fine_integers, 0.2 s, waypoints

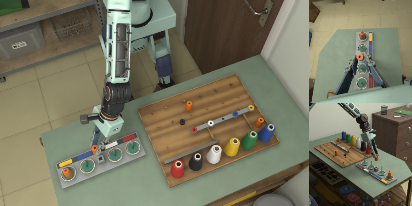R 526 -338 159, 12 -43 -89, -96 -28 1, 24. Base. Camera 993 -283 1221, -45 17 -87, 38 93 -2
52602,-33800,15852,22463,-16906,5241,2420,0,0,0

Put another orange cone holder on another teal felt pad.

52824,-38299,15452,22452,-16895,5336,1916,-3,2,3
